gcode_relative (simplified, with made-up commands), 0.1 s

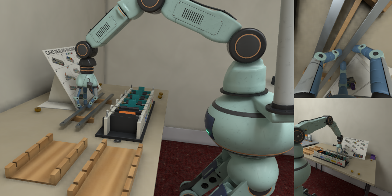R 595 -88 31, 1 0 -100, 100 -1 1, 35, tips 0 -11 147, 28 17 147, -28 17 147. Base. Camera 222 853 368, 10 -96 -28, -99 -12 7

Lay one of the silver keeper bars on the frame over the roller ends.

G91 G1 X0.0 Y0.0 Z0.0 A0.0 B0.0 C0.0 S19.7
